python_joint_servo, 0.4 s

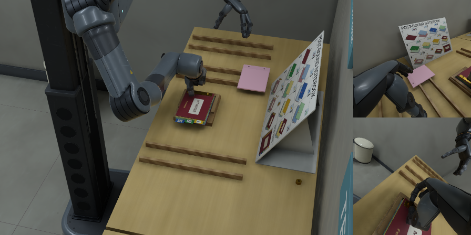R joints 29 38 -81 112 36 -41 -4, 327 53 46, 1 0 -100, 7 100 0, 5, tips 17 30 107, 25 57 109, 6 45 64, -14 43 57. L joints -16 67 -8 118 84 -43 6, 435 298 159, -17 -45 -88, -96 27 5, 96, tips 17 12 122, 29 -105 124, 6 -107 125, -18 -107 121. Torso joints 851. Base. Camera 552 -1443 1288, -14 73 -67, 98 17 -2
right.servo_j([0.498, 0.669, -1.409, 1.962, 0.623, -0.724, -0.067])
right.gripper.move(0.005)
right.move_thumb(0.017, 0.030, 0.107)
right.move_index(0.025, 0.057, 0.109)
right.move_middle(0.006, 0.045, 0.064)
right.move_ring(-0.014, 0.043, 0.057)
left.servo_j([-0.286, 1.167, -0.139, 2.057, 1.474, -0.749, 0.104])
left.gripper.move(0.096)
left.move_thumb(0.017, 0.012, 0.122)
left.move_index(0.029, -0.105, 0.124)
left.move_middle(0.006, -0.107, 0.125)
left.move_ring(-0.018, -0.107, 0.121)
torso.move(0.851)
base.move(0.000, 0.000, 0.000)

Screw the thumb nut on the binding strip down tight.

right.servo_j([0.498, 0.659, -1.410, 1.955, 0.618, -0.726, -0.064])
right.gripper.move(0.007)
right.move_thumb(0.017, 0.027, 0.107)
right.move_index(0.025, 0.058, 0.109)
right.move_middle(0.006, 0.045, 0.065)
right.move_ring(-0.014, 0.042, 0.057)
left.servo_j([-0.285, 1.167, -0.139, 2.056, 1.476, -0.750, 0.102])
left.move_thumb(0.017, 0.013, 0.122)
left.move_middle(0.006, -0.107, 0.124)
left.move_ring(-0.018, -0.106, 0.121)
